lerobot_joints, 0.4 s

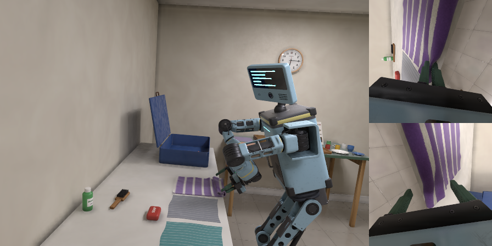R joints 106 4 -145 126 -164 95 60, 379 -94 19, 79 1 -61, 61 1 79, 95. L joints 97 10 -136 125 10 -102 49, 375 84 20, 81 2 -59, -59 -2 -81, 8. Torso joints 461. Base. Camera 515 1604 662, 8 -98 -16, -99 -9 6
{"right_j1.pos": 106.2, "right_j2.pos": 3.6, "right_j3.pos": -145.2, "right_j4.pos": 126.4, "right_j5.pos": -164.0, "right_j6.pos": 94.9, "right_j7.pos": 59.6, "right_grip.pos": 87, "left_j1.pos": 96.9, "left_j2.pos": 10.1, "left_j3.pos": -136.1, "left_j4.pos": 124.8, "left_j5.pos": 10.2, "left_j6.pos": -101.6, "left_j7.pos": 48.8, "left_grip.pos": 7, "t1.pos": 461.4, "forward.pos": 0.0, "left.pos": 0.0, "turn_left.pos": 0.0}

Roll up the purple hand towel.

{"right_j1.pos": 106.2, "right_j2.pos": 3.7, "right_j3.pos": -145.2, "right_j4.pos": 126.4, "right_j5.pos": -164.0, "right_j6.pos": 94.9, "right_j7.pos": 59.6, "right_grip.pos": 45, "left_j1.pos": 96.9, "left_j2.pos": 10.1, "left_j3.pos": -136.1, "left_j4.pos": 124.8, "left_j5.pos": 10.2, "left_j6.pos": -101.6, "left_j7.pos": 48.8, "left_grip.pos": 0, "t1.pos": 461.4, "forward.pos": 0.1, "left.pos": 0.1, "turn_left.pos": 0.0}
